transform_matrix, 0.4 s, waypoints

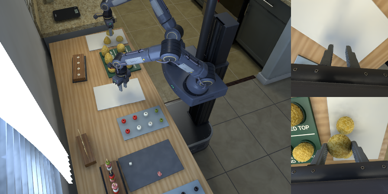R 427 -540 116, 1 0 -100, -2 -100 0, 55. L 503 10 96, 0 0 -100, -88 -47 0, 28. Base. Camera 721 954 1191, -23 -58 -78, -93 37 0
right matrix: 1.000 -0.019 0.006 0.427 -0.019 -1.000 -0.003 -0.540 0.006 0.003 -1.000 0.116; gripper: 0.055
left matrix: 0.472 -0.882 0.003 0.503 -0.882 -0.472 -0.005 0.010 0.005 0.000 -1.000 0.096; gripper: 0.028
base: 0.000 0.000 0.000

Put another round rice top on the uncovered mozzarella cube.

right matrix: 1.000 -0.018 0.006 0.407 -0.018 -1.000 0.000 -0.433 0.006 0.000 -1.000 0.121; gripper: 0.054
left matrix: 0.434 -0.901 0.004 0.501 -0.901 -0.434 -0.003 0.161 0.004 -0.002 -1.000 0.098
